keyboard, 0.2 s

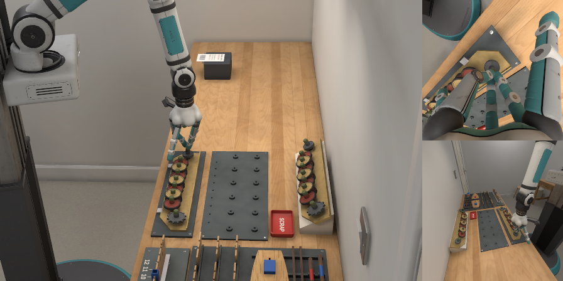R -119 1105 1800, 0 100 0, 98 0 -19, 0, tips 0 -6 147, 105 -34 136, 6 4 150, -7 3 150, -104 -34 136. Base. Camera 1173, -2 52 85, 100 4 0

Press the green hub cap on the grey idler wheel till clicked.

> f6 index 1 -1 -1 little 4 1 3
